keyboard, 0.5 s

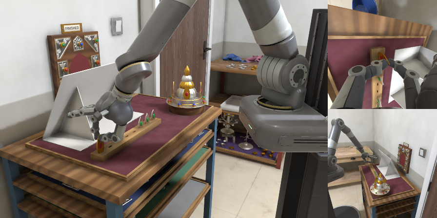R -196 399 838, -41 88 23, -77 -47 43, 0, tips 0 3 168, 30 126 155, 0 22 180, -30 127 155. Base. Camera 486, 0 34 94, 100 0 0

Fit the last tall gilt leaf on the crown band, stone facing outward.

> d9 r69 w5 e5
